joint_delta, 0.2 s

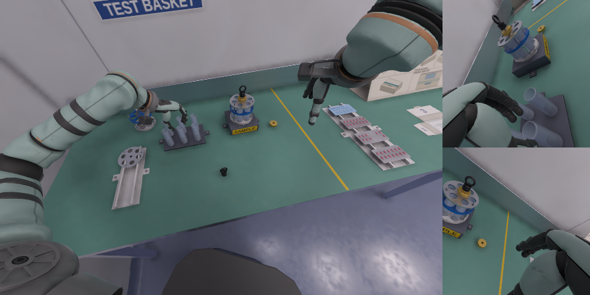R joints 134 63 -99 115 -121 82 -121, 527 -99 229, 0 0 -100, 100 0 0, 81, tips 13 -10 103, 18 89 104, 3 90 105. L joints 43 75 -17 114 100 -81 34, 526 287 103, 0 0 -100, -86 51 0, 35, tips 13 -16 105, 18 -63 105, 3 -63 106. Torso joints 160. Base. Camera 197 22 464, 57 19 -80, 24 -97 -6

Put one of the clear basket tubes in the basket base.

R501500500500500500500500 L487493498502482510496500t500501500i500501500m500500500 B500500500
